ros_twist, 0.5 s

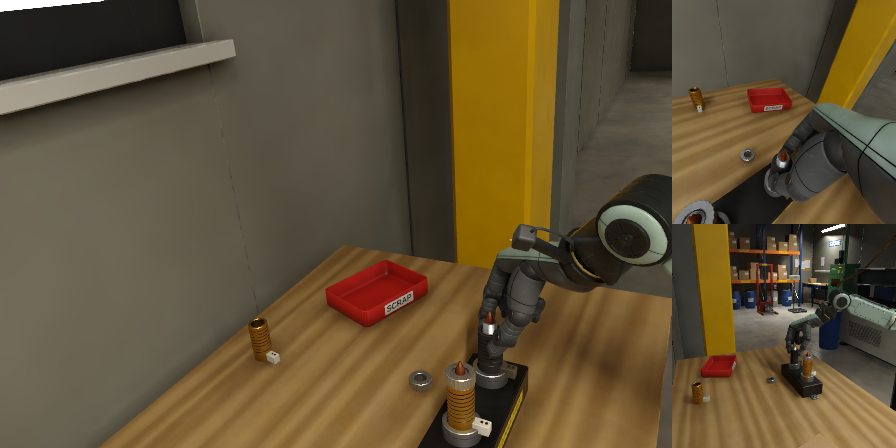R 524 -181 116, 38 18 -91, 43 -90 0, 14, tips 20 32 149, 21 78 151, 8 52 89, -13 49 79. Base. Camera 403 431 553, 44 -81 -39, -90 -43 -11

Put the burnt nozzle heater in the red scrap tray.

twist: {linear: {x: 0.001, y: 0.000, z: 0.118}, angular: {x: 0.00, y: 0.00, z: -0.02}}
gripper: {position: 0.000}
thumb: {thumb_x: 0.002, thumb_y: 0.033, thumb_z: -0.011}
index: {index_x: 0.005, index_y: -0.031, index_z: -0.012}
middle: {middle_x: 0.000, middle_y: 0.000, middle_z: -0.013}
ring: {ring_x: 0.000, ring_y: 0.000, ring_z: -0.012}
cmd_vel: {linear: {x: 0.000, y: 0.000}, angular: {z: 0.000}}
